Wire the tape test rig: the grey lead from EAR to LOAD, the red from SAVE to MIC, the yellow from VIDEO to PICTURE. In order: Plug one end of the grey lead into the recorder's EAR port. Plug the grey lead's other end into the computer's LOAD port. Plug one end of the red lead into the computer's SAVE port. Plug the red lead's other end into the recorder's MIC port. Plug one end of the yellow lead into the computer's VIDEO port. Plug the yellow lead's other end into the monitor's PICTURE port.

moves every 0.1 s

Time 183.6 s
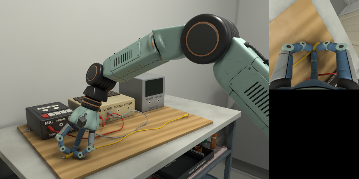C514 R452590404465589471414482548011t500488633i514508633m489506633e539506374

Rm500500499
Ri496498501
Rt500502499i499500500m503498498
Rt500505498i497499499m506496497
Rt500506497i496498497m509495495
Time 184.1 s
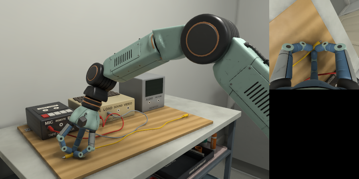C514 R452590404465589471414482548007t500488632i510506630m491506633e539506374

R500501499
R499494499m508495494
R499486500i500500501m505495495
R500483500t500503498i500500501m505496496
R500484500
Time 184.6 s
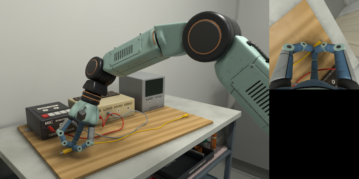C514 R452585404465589471414482548003t500489632i507504628m493506633e540504373

R500491500
hold
hold
R503491505
R507480510500501500500
